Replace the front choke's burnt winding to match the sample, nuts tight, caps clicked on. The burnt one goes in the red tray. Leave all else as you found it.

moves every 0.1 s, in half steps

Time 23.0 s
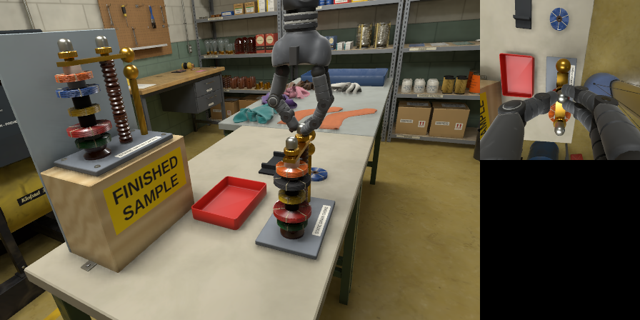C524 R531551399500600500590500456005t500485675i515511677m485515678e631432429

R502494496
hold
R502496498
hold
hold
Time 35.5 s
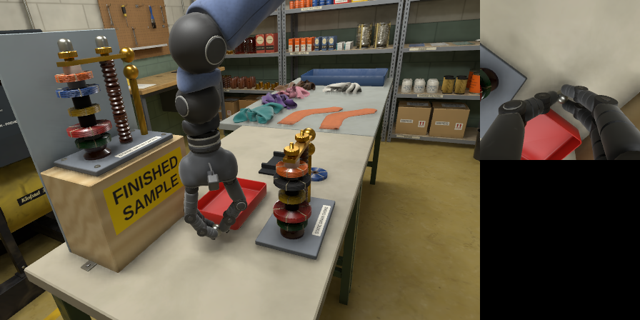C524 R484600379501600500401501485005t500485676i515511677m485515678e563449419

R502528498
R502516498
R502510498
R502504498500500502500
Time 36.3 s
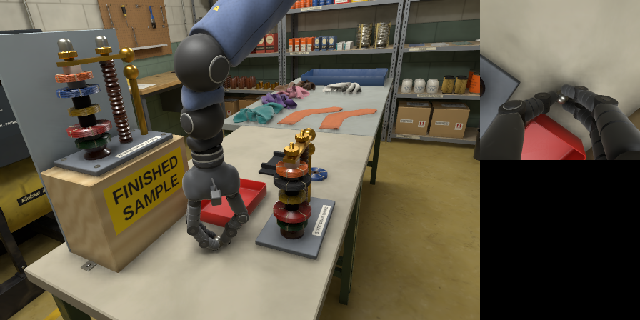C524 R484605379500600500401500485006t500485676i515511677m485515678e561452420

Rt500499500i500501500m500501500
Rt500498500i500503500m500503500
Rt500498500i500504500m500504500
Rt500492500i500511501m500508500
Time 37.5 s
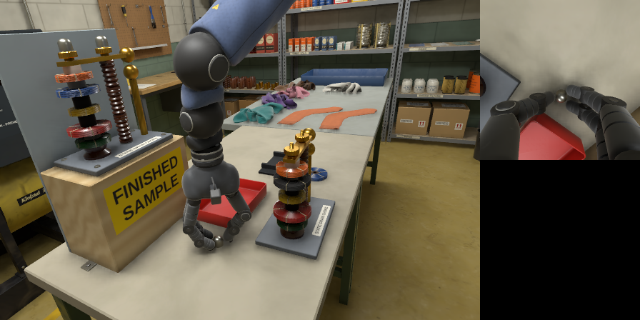C524 R484604379500600500401500485010t500485671i515516674m485518674e562452420

R502462498t500491504i500508503m500506503
R502440498m500514505
R504420498
R506406496500502500500t500492502e536466504
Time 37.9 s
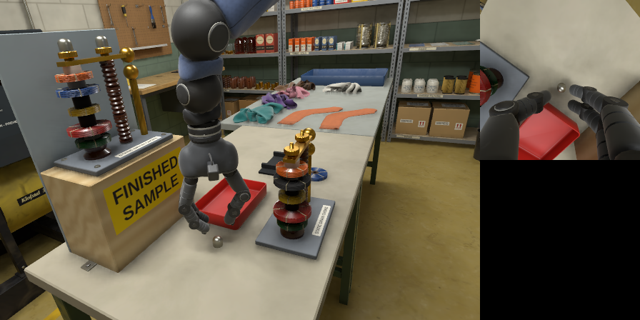C524 R484591379499600500401499485032t500472677i515527678m485527678e567446420

R512400497502504500500i500502500e540466505
R520400499502508498500
R530404500500512498500
R540408499500516498500
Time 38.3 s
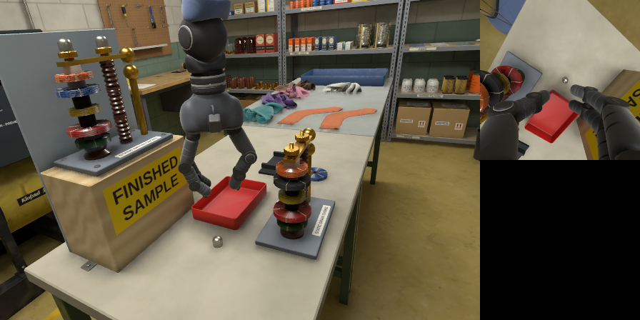C524 R489570379499600500400499492035t500470677i515528678m485528678e578438422

R548412501500518498500
R556418500500522498500
R562426500500526498500
R570432502500528498500
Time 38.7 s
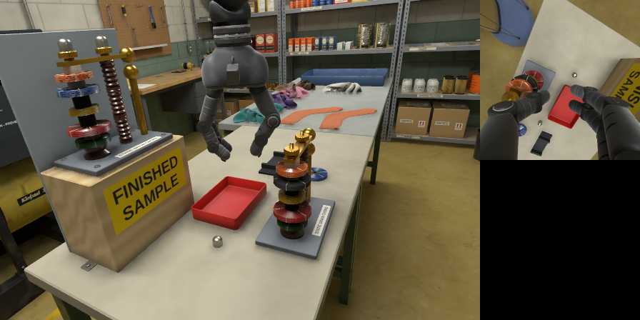C524 R501553380499600500400499509035t500470677i515528678m485528678e594434425

R576440501502530498500
R582450503502532496500
R582468501500532496500e570516522
R574488501500530498500e565500510
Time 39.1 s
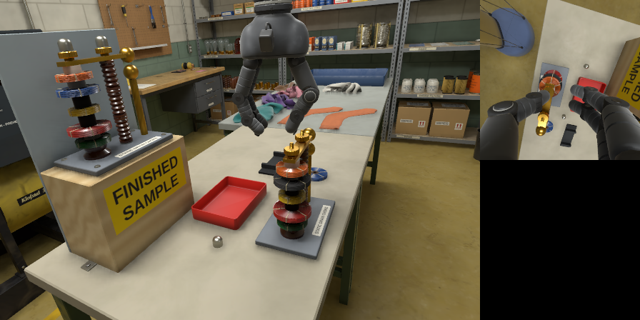C524 R518544381499600500405499532035t500470677i515528678m485528678e612436431

R556504500500522498500e546484497
R532512498500512498500e521482491
R512514497e504494496
R504506500500502498500e500502500
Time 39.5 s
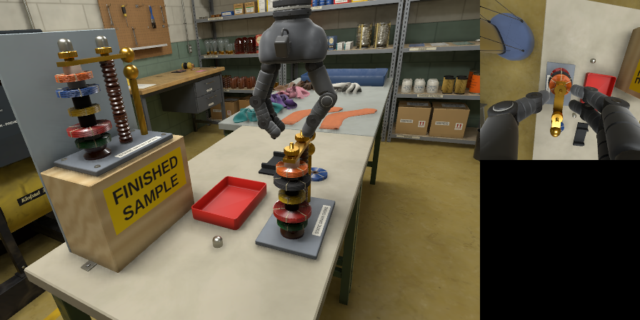C524 R524547381500600500408500539035t500470677i515528678m485528678e618433429

Re500506502
hold
hold
hold
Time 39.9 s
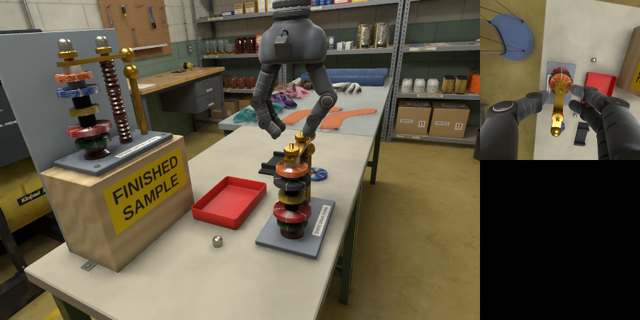C524 R524547381500600500408500540035t500470677i515528678m485528678e618432429

R502504496502504500500e498500500
R502510496502510500500e496490494
R502516496500518500500e495484490
R502520496500524500500e496496498
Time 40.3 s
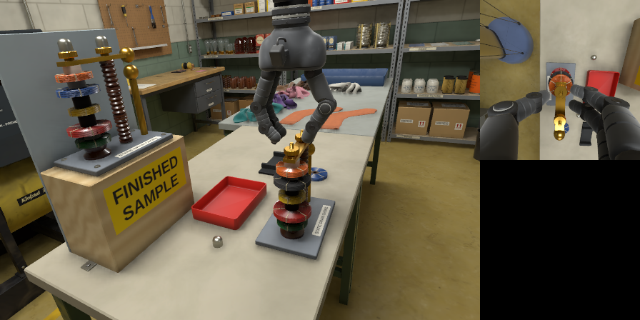C524 R524550381500600500413500549035t500470677i515528678m485528678e617429427

R502522498500516502500e494514506
R502524498500506502500
R504518498
R504512498
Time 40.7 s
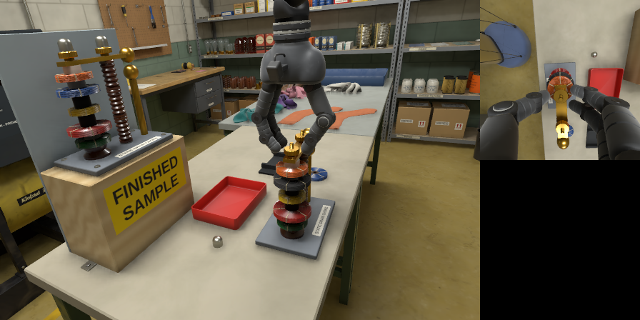C524 R524555381500600500415500553035t500470677i515528678m485528678e615431428

hold
R502498496
hold
hold
Rt500505500i500496500m500496500
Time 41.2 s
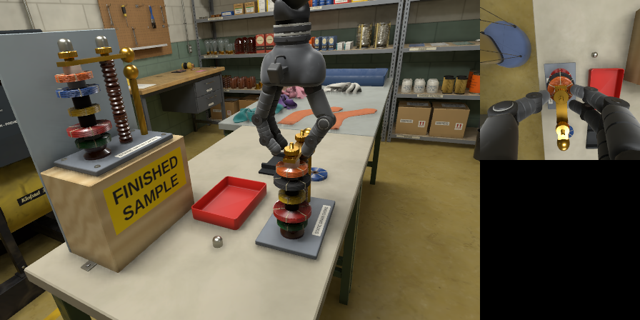C524 R524556381500600500415500553035t500470677i515528678m485528678e615431428

R502498498500498500500i500495500m500495500
R502498498500496500500t500506500i500495500m500495500
Rt500506500i500495500m500495500
R502496498500496500500t500505500i500495500m500495500
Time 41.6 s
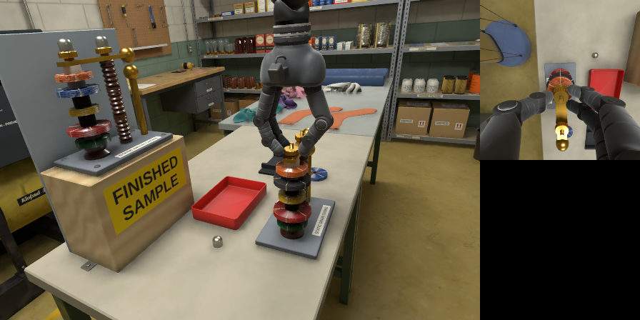C524 R524556381500600500414500552024t500476677i515523678m485522678e615431428

R502496498500494500500t500500499i500495500m500495500
R502496498500486500500t500500499i500495500m500500499
R502496498500474500500t500505498i500498499m500497499
R502496498500452500500t500512497i500495498m500494498
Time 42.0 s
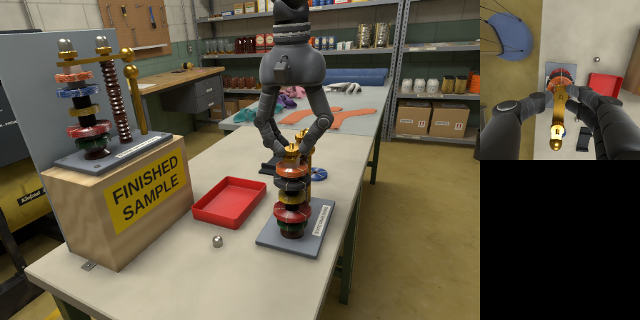C524 R524556381500600500407500537021t500477677i515520679m485520678e615431428

R502498498500432500500t500516495i500491496m500490497
R502498498500416500500t500513496i500492497m500493498
R500496498500410500500t500513495i500492497m500492497
R500496500500404500500t500514495i500491497m500491497
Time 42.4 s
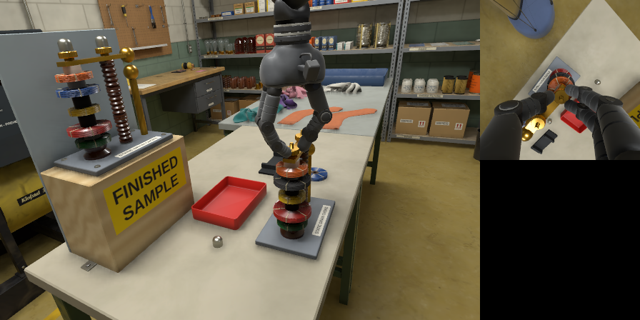C524 R524556381500600500403500475017t500479676i515518678m485519678e615429427

R500496498502404500500t500515495i500490497m500490497
R498496498502404500500
R498496498500402500500
R498498498500402500500
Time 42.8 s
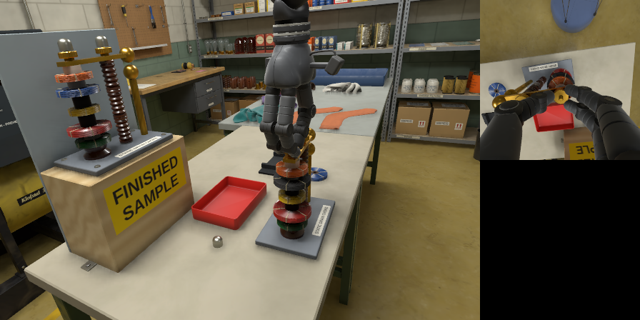C524 R524556382500600500445500417016t500479677i515518678m485518678e615426425

R498498498500402500500
R498496496500402500500
R498498496500402500500
R498498496500404500500
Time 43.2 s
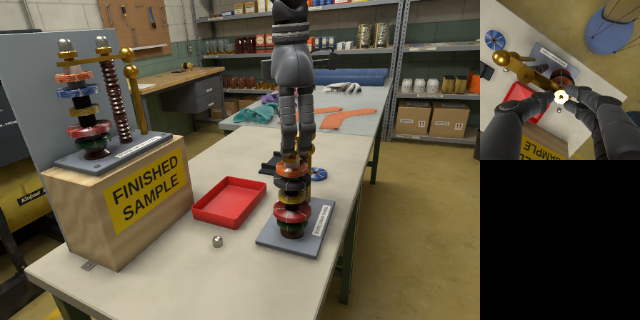C524 R523556382500600501514501401016t500479677i515518678m485518678e614423422

R498496496500404500500
R500496496500402500500
R500498494500402500500
R500498494498402500500
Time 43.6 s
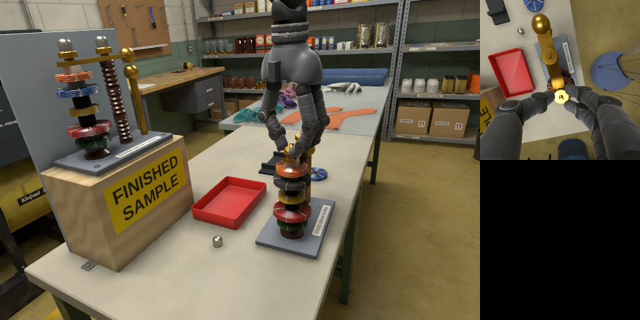C524 R523556382500600501577500436016t500479677i515518678m485518678e613419420

R500496494498404500500
R502498494500404500500
R502498494500404500500
R502498494500402500500e495484486
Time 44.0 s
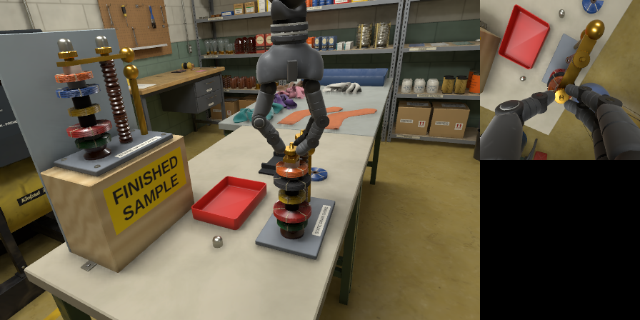C524 R523556382500600500600500504016t500480677i515519678m485519678e613417418

R502498494500402500500
R504498494500404500500
R504498496500402500500
R504498496500404498500
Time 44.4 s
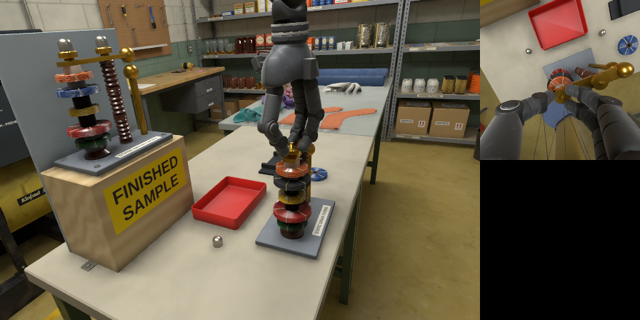C524 R523555381500600500571500570016t500480677i515519678m485519678e612412414

R504498496500404498500
R504498496500404500500
R504498498500402500500
R504498498500404500500
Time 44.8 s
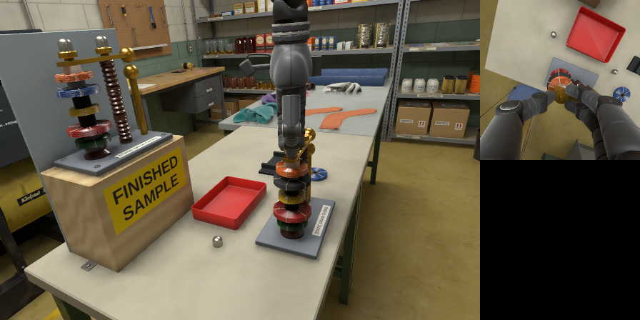C524 R523555381500600500506500600016t500480677i515519678m485519678e612409411

R502498498500404500500
R502498500500406500500
R502498500500418500500e505522520
R502498500500436500500e506530528
